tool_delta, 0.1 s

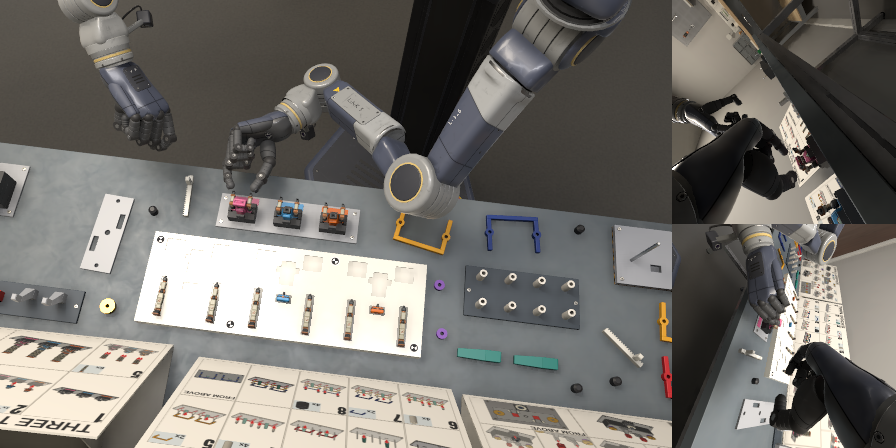R -305 889 477, -27 81 -51, 86 -3 -50, 19, tips 16 23 107, 17 71 108, 6 44 74, -10 40 66, -21 39 60. L -139 940 431, -14 -2 -99, 99 0 -14, 14, tips 15 -26 124, 15 -67 125, 7 -43 68, -10 -42 58, -22 -41 54. Base. Camera 1006, 2 93 36, 100 -2 0

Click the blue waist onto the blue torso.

R500500500500500500501t500500500i500500500m500500499r500501499l500500500 L484497482501505500502t500502500i500499500m500499504r500503504l501502505 B500500500
